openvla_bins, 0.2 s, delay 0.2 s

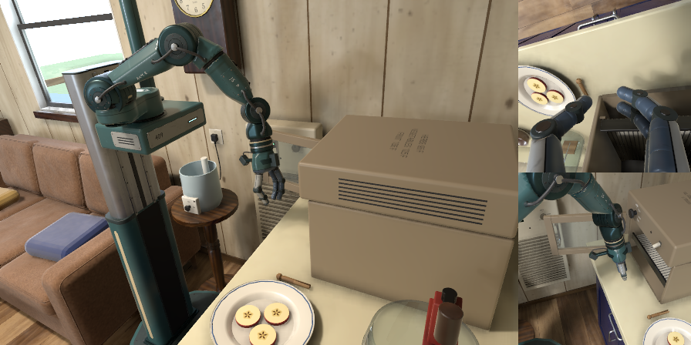R 31 66 899, 18 96 20, 67 -27 69, 26, tips 0 -21 122, 10 20 123, -10 20 123. Camera 1526, -10 -89 -44

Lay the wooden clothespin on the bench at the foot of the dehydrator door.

131 158 108 124 118 125 61 128 128 128 128 128 128 128 128 128
